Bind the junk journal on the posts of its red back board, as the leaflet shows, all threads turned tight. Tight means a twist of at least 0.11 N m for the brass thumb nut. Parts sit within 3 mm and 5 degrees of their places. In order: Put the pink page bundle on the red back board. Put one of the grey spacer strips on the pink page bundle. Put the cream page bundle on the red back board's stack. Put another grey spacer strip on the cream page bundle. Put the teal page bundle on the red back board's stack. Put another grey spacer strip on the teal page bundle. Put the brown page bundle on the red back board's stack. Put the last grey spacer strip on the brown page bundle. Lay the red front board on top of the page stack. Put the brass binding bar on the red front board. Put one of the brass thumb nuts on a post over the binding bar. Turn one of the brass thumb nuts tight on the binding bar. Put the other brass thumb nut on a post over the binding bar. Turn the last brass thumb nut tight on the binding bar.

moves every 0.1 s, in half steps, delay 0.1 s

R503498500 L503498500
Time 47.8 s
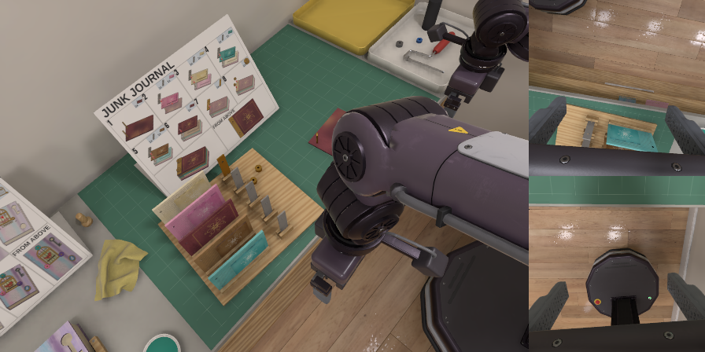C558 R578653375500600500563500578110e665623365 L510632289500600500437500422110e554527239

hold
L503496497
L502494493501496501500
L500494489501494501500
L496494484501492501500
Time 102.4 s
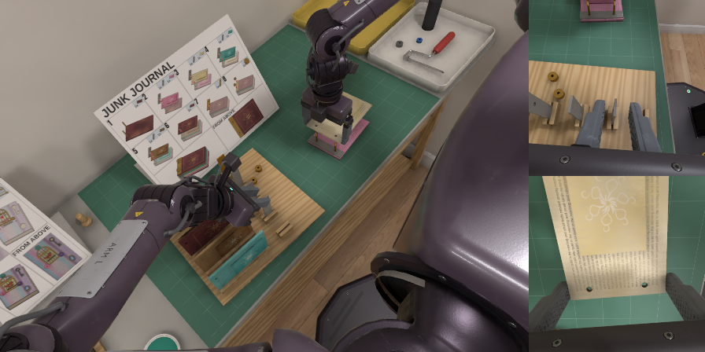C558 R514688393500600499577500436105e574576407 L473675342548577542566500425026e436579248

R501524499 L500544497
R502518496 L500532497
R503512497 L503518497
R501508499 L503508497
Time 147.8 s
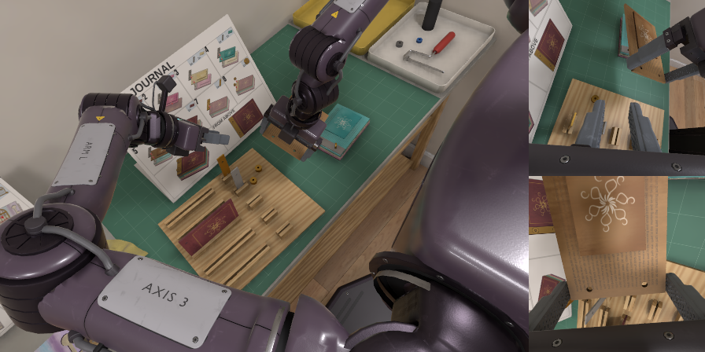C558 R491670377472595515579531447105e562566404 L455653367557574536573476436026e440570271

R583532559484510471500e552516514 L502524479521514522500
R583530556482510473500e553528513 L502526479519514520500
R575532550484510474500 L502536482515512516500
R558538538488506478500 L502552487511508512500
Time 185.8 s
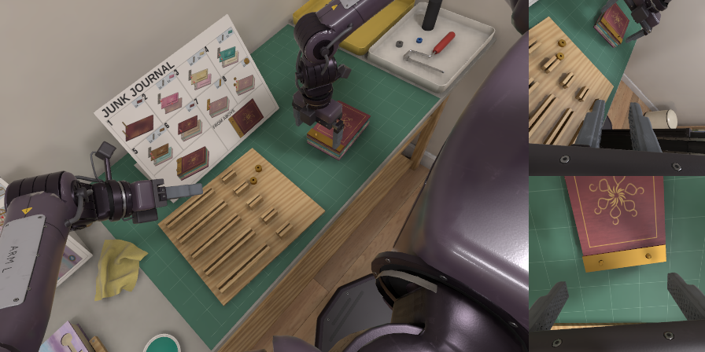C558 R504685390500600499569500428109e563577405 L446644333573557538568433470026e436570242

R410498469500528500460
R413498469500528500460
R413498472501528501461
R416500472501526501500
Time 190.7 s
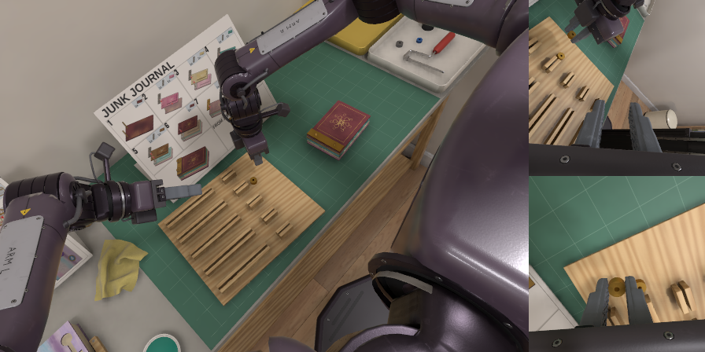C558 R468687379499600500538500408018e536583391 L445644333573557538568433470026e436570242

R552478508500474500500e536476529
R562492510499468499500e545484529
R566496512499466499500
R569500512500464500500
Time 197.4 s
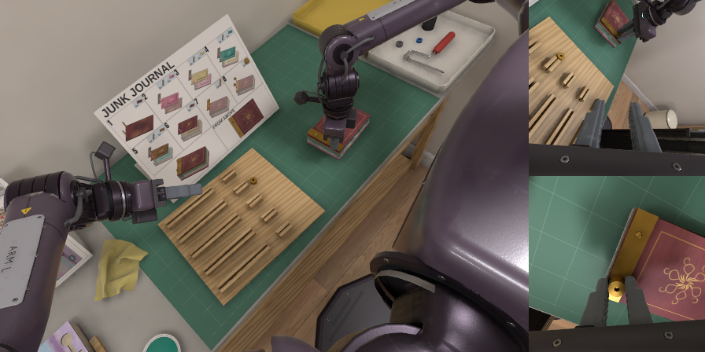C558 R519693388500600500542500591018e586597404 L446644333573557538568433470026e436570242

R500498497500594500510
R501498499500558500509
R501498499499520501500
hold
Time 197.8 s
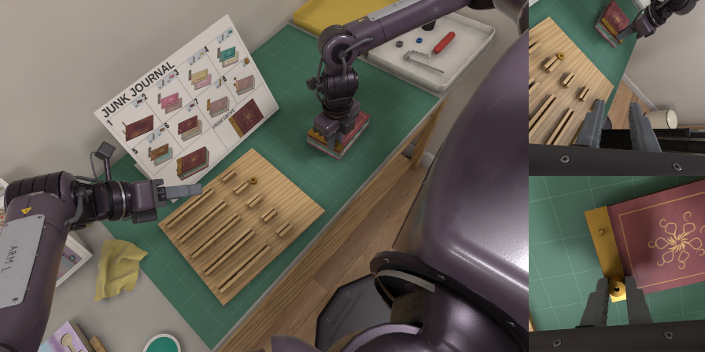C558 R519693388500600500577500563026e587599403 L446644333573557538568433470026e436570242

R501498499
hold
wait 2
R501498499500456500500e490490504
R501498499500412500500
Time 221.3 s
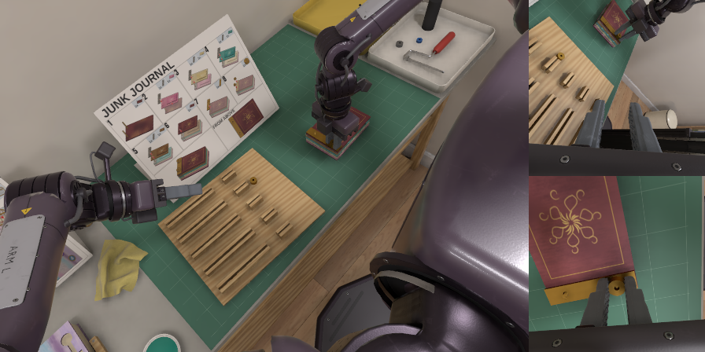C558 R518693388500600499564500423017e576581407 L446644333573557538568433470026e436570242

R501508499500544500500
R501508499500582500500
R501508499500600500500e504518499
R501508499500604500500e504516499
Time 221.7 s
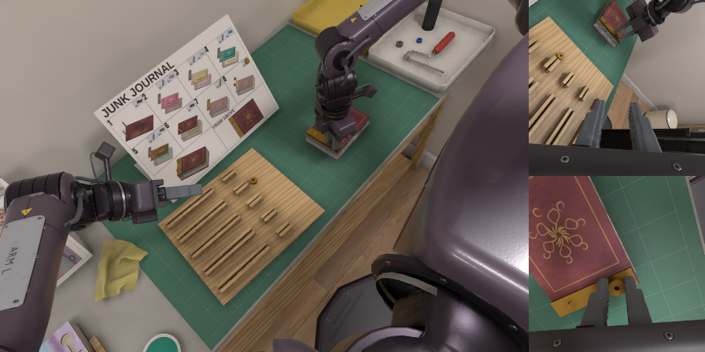C558 R518693388500600500527500404017e577583407 L446644333573557538568433470026e436570243

R501508499499604501500e506520497
R503508497499604501500
R503508497499604499500
R503508497499604499500
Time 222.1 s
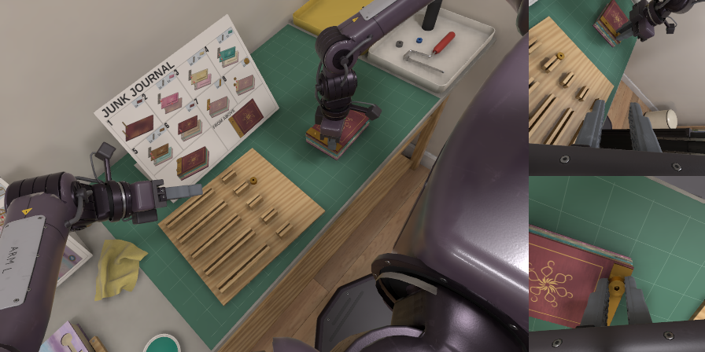C558 R518693388499600500451500413017e580587406 L446644333573557538568433470026e436570243

R503508497499604501500
R503508497499604501500
R503508497500604500500e500514497
R503508497499604499500e497514497
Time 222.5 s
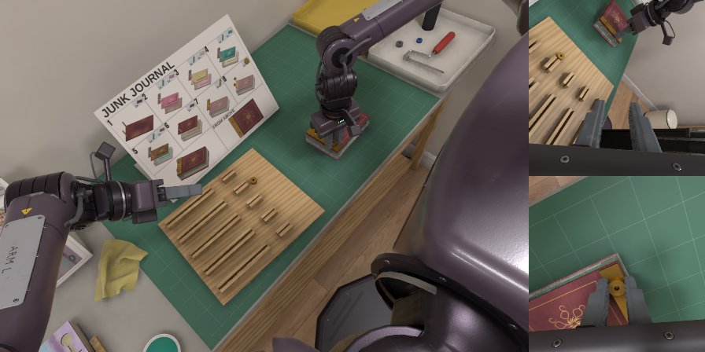C558 R518694388499600500404499473017e582590406 L446644333573557538568433470026e436570242

R503508497497604500500e499516496
R502508496499604501500
R500508497500604500500
R501508499499606499500
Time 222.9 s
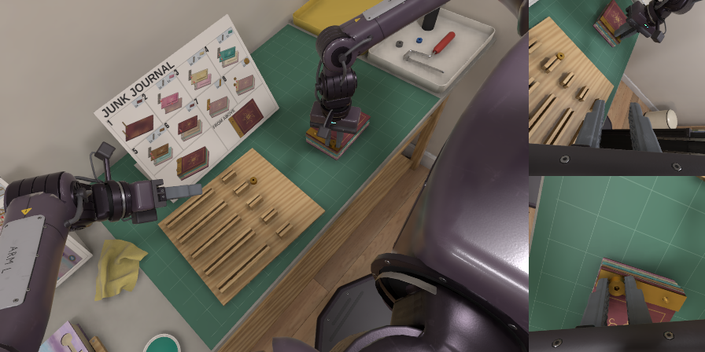C558 R518694388499600500409499541017e583592405 L446644333573557538568433470026e436570243

R501508499497606500500
R501508499499604501500
R501508499500604500500e499514496
R501508499500604500500e497510497
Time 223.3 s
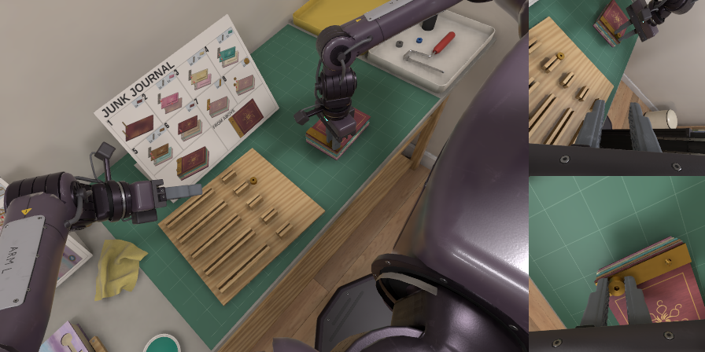C558 R518694388499600500474500597017e585596404 L446644333573557538568433470026e436570243

R501508499500604500500
R501508499499604501500
R501508499499604501500
R501508499500598500500
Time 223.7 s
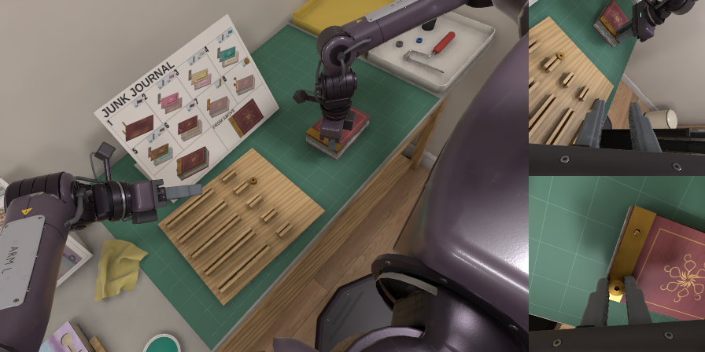C558 R518694388499600500550500587017e586599403 L446644333573557538568433470026e436570243

R501504499500562500500
R501498499499522501510
hold
hold
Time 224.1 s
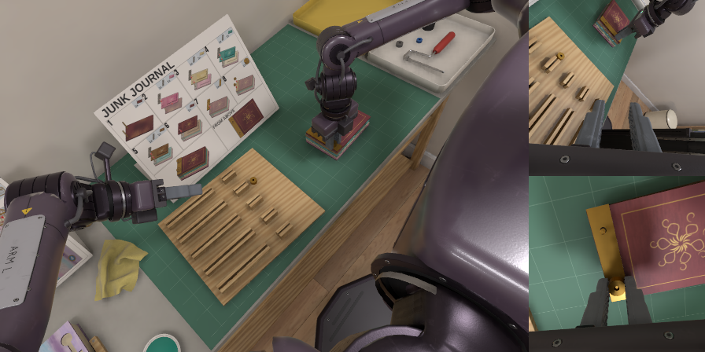C558 R518694388499600500578501563017e587600403 L445644333573557538568433470026e436570242

R503498497500500500500
hold
hold
R501500499500494500500
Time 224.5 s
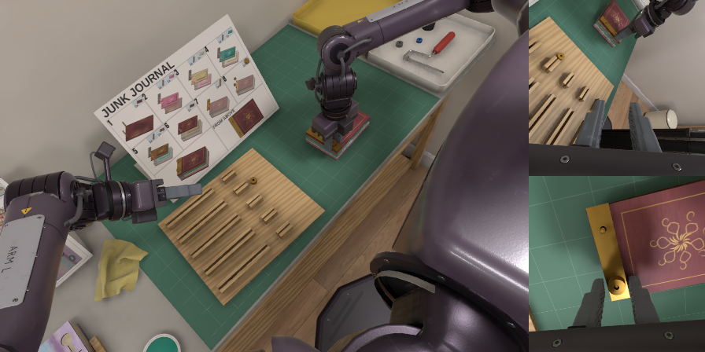C558 R518694388499600500578500563027e587600403 L446644333573557538568433470026e436570242

R501500499500458500500
R501498499500418500500e489486505
R501498499500400500500
R500498500501398501500
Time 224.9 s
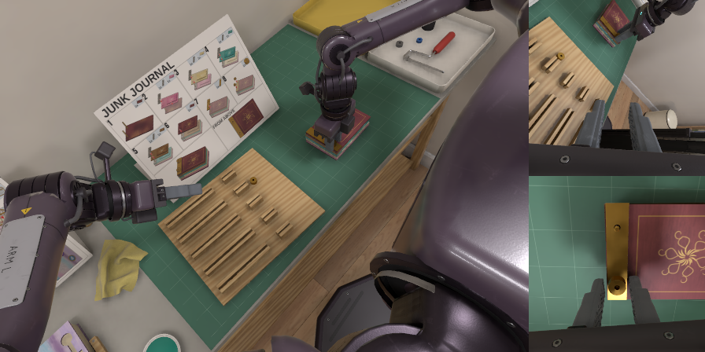C558 R518694388500600500545500589027e585598404 L445644333573557538568433470026e436570242

R501500499501398501500
R501498499500398500500
R503498500500398500500e484486504
R501500499500396500500
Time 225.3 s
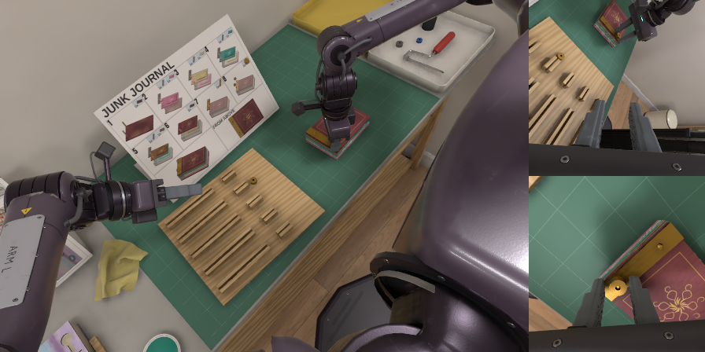C558 R518693388500600499469500595027e584595404 L446644333573557538568433470026e436570242

R501498499501398501500
R501498499501398501500
R501500499500398500500
R501498499500398500500e484484504
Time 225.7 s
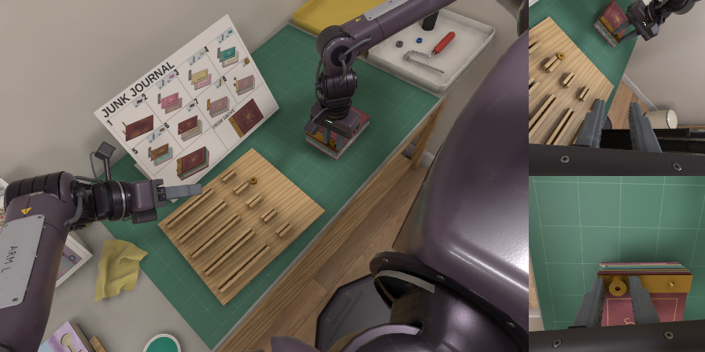C558 R518694388499600500416500554027e584593405 L445644333573557538568433470026e436570242

R501498499501398501500
R500498500501398501500
R501500499500398500500
R501500499500398500500
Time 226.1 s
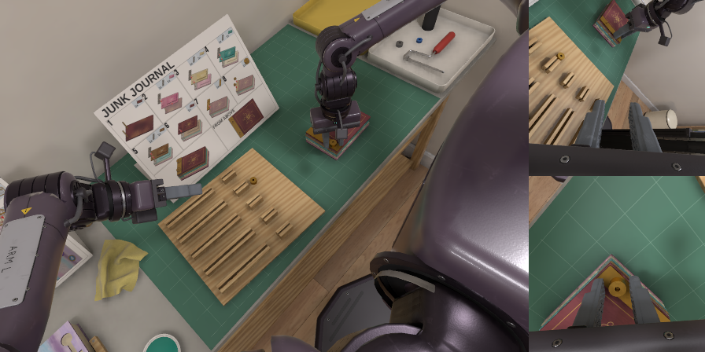C558 R518694388500600500405500469027e582590406 L445644333573557538568433470026e436570242

R501498499501398501500e484480504
R503498497501398501500
R501498499501398501500
R503500500500398500500
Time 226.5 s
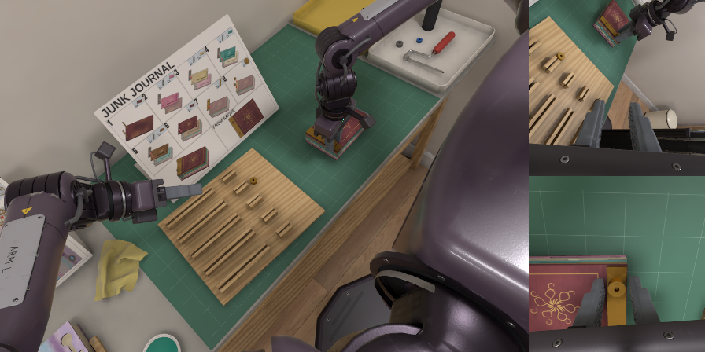C558 R518694388499600500455500411027e580586407 L445644333573557538568433470026e436570242

R500498500500396500500
R501498499500398500500
R503498497500398500500
R501498499501404501500e484482501
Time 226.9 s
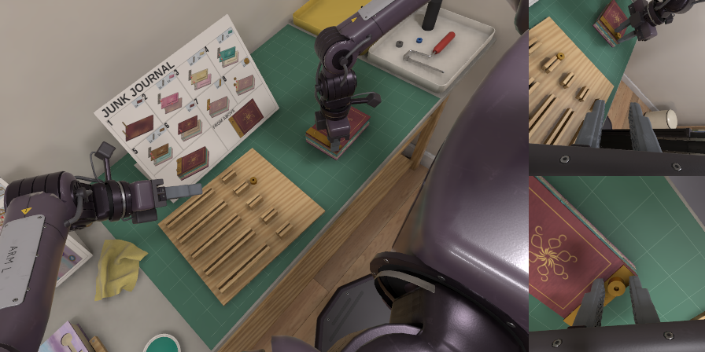C558 R518694388500600500522500402027e578584407 L446644333573557538568433470026e436570242

R500498500501442501500
R501500499500480500500
hold
hold
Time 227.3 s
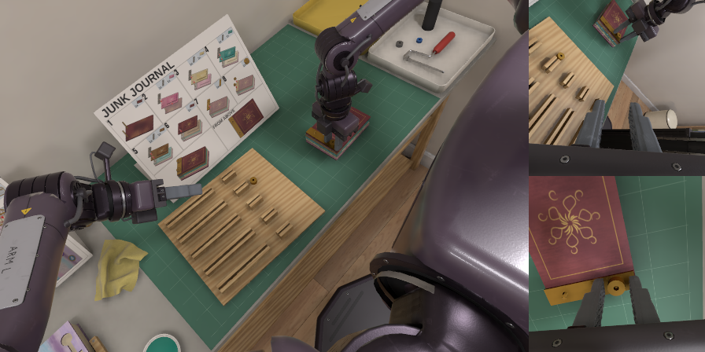C558 R518694388499600500563500423027e576581407 L445644333573557538568433470026e436570242

R503498500500502500473
hold
R501498499
hold
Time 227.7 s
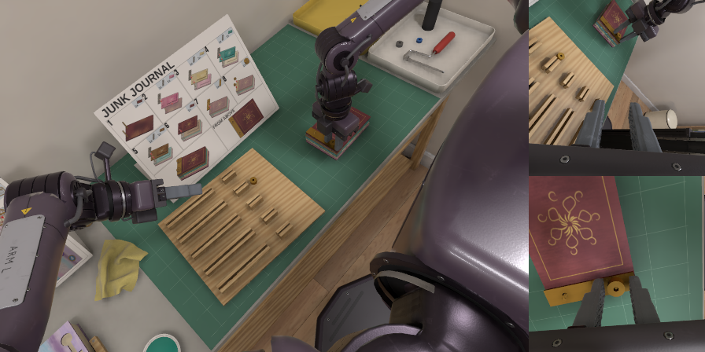C558 R518694388500600500563500422025e577581407 L446644333573557538568433470026e436570242

hold
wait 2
R501504499
R501508499500506500500
R501508499500540500500
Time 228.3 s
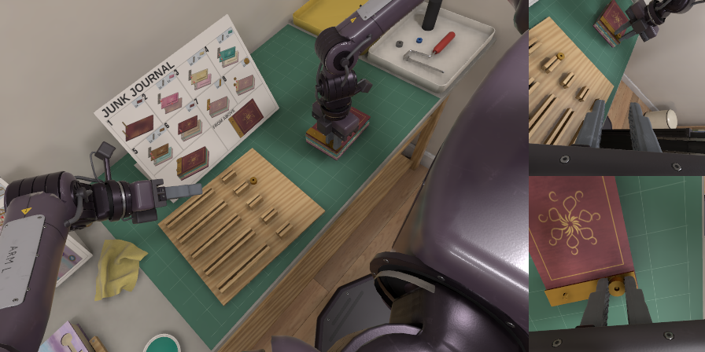C558 R518694388500600500562500422017e576581407 L446644333573557538568433470026e436570242

R501508499500578500500
R501508499499596501500
R501508499499600501500
R501508499500598500500e500518497
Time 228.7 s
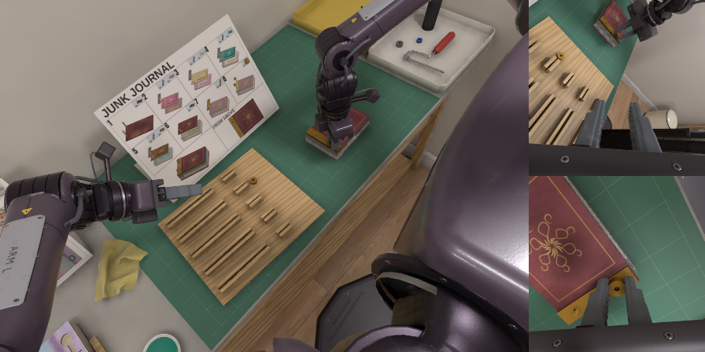C558 R518694388499600500510500400017e579585407 L446644333573557538568433470026e436570243

R501508499499598499500e500518497
R501508499499600499500e503518497
R501508499500600500500e503518497
R501508499500598500500e506518497
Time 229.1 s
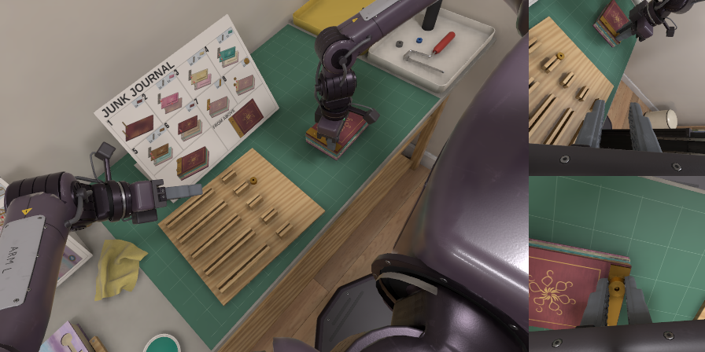C558 R518694388500600500440500420017e580588406 L446644333573557538568433470026e436570243

R501508499500600500500e503516497
R501508499500600500500
R501508499499600501500
R503508500499600501500
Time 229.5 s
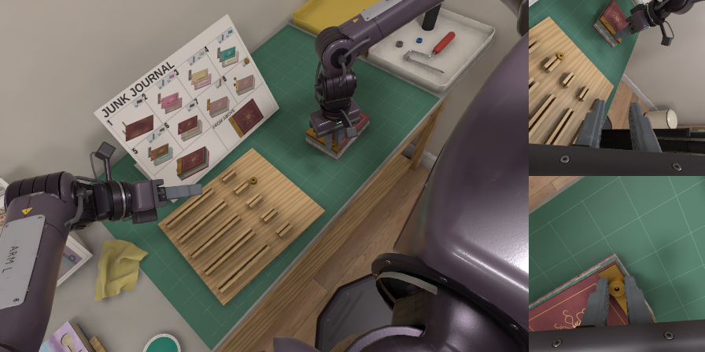C558 R518694388500600500402500482017e582591406 L446644333573557538568433470026e436570243

R503508500500598500500
R503508500500600500500
R503508500500594500500
R503508500499558499500e496506498
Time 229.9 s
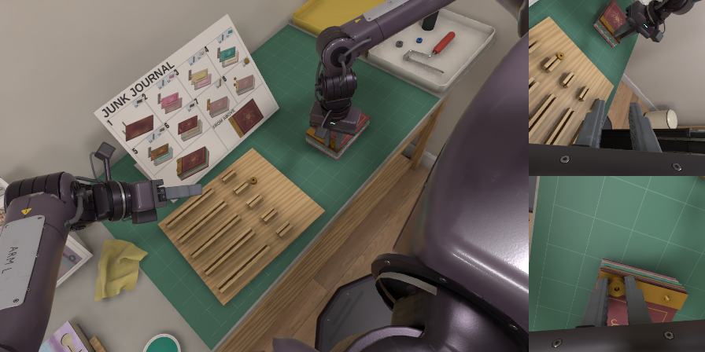C558 R518694388499600500411499545017e584594405 L446644333573557538568433470026e436570243

hold
R504508499500506500500
hold
hold
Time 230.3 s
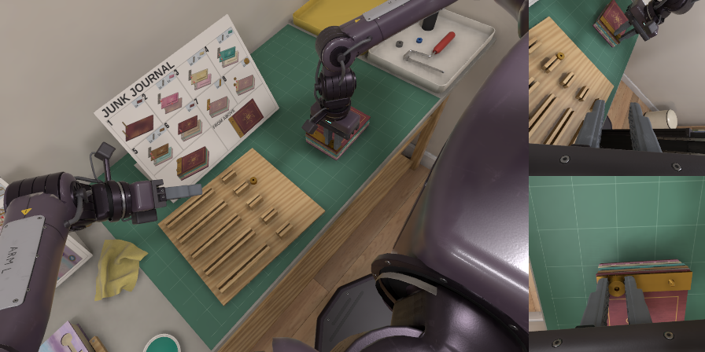C558 R518694388499600500425500566017e584594405 L445644333573557538568433470026e436570243

R504508499500544500500
R504508499500578500500
R504508499500558500500
hold
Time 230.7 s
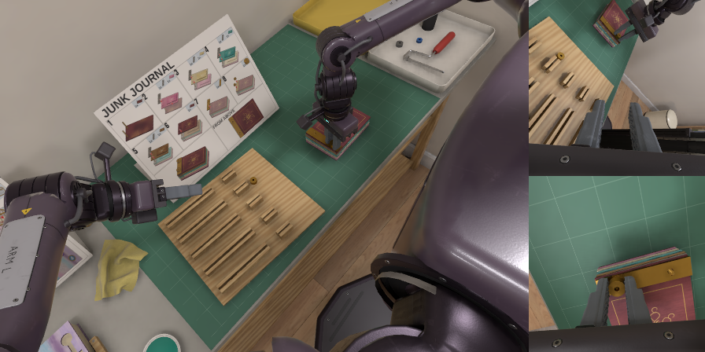C558 R518694388499600500451499587017e584596404 L446644333573557538568433470026e436570243

hold
hold
R504508499499544499500
R504508499499580499500
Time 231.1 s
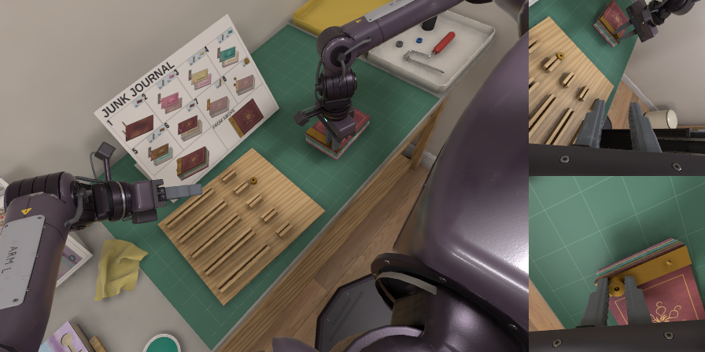C558 R518694388499600500459499591017e585596404 L446644333573557538568433470026e436570243

R504508499500558500500
R504508499500522500500
hold
hold
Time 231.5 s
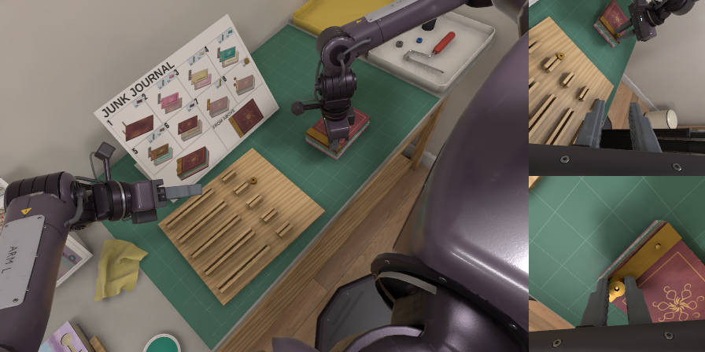C558 R518694388499600500491500600017e585597404 L446644333573557538568433470026e436570243

R504506499499544499500e494502500
R504506499497578500500
R504506499500558500500
R504506499500522500500
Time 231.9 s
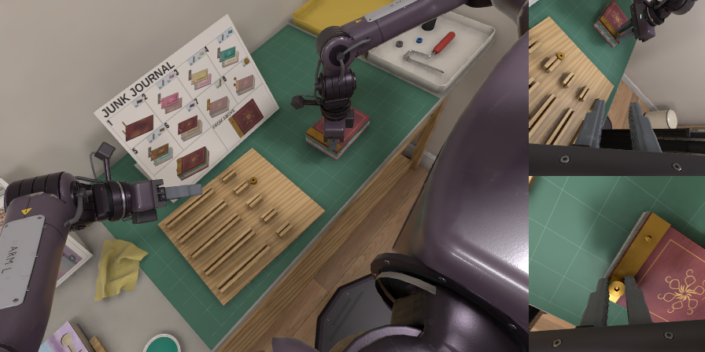C558 R518694388499600500525501597017e585598403 L445644333573557538568433470026e436570242

hold
hold
R504502499
R504498499500502500517
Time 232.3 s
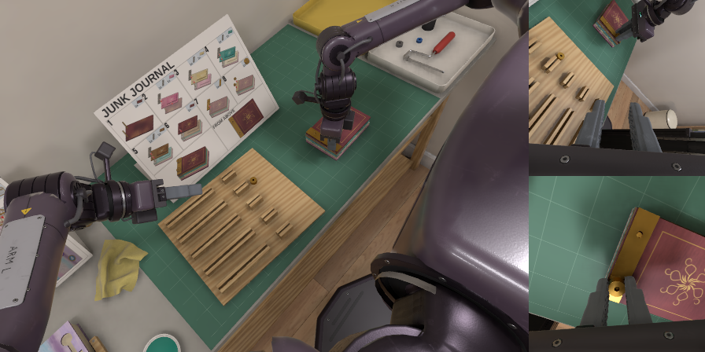C558 R518694388499600500529500596017e586598403 L445644333573557538568433470026e436570242

R504496499
hold
hold
hold
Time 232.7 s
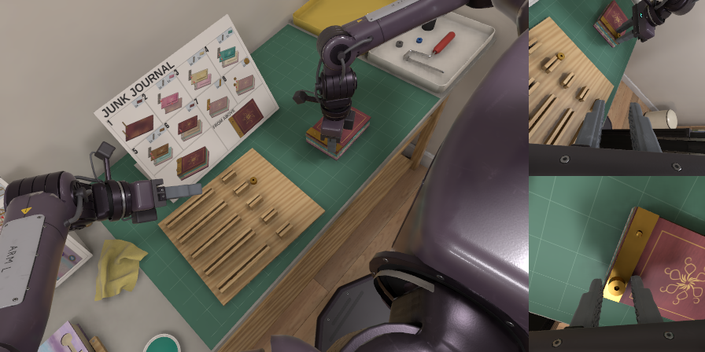C558 R518693388499600500529500596034e586598404 L446644333573557538568433470026e436570242

hold
hold
R501494499
R501484499
R499470499
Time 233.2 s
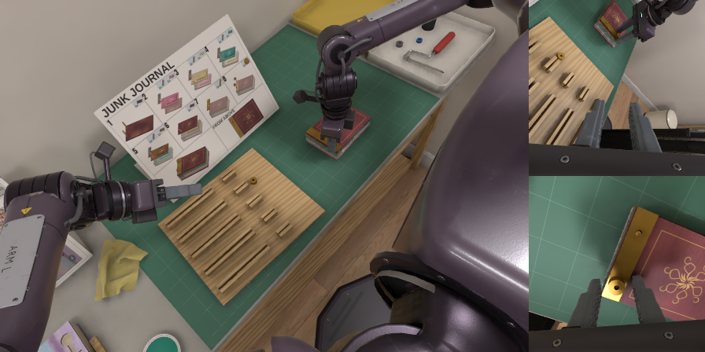C558 R518693388499600500529500596034e586598404 L445644333573557538568433470026e436570242

R493460496500496500500e484478507
R475464488499488499500e460468510
R454472480499480499500e438472507
R438486476500472500500e422482499
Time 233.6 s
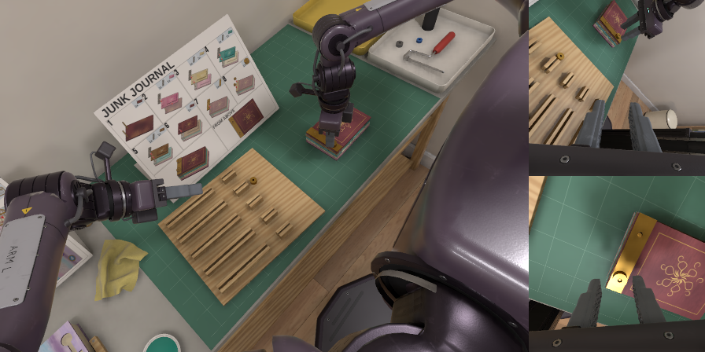C558 R514685387500600499523501597034e579592405 L446644333573557538568433470026e436570242

R430496473500468500500e414484494
R427498473500466500500e413492486
R427496473501464501500e414498479
R429498471501466501500e419500475
